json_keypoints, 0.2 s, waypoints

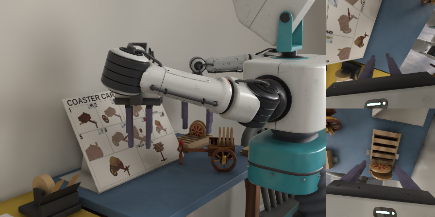R 536 -240 68, 0 0 -100, 100 1 0, 104. L 400 250 148, 0 0 -100, -86 -51 0, 40. Camera -361 1077 492, 62 -76 -21, -78 -63 -1
{"right": {"points": [535.4, -240.2, 187.7, 473.6, -240.7, 67.6, 597.5, -239.8, 67.7]}, "left": {"points": [399.7, 250.4, 267.9, 374.2, 234.9, 147.9, 425.7, 265.3, 147.9]}}

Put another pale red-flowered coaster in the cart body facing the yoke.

{"right": {"points": [535.3, -240.2, 180.7, 492.1, -240.6, 60.6, 578.9, -239.9, 60.7]}, "left": {"points": [399.6, 250.5, 268.0, 374.2, 235.0, 148.0, 425.7, 265.4, 148.1]}}
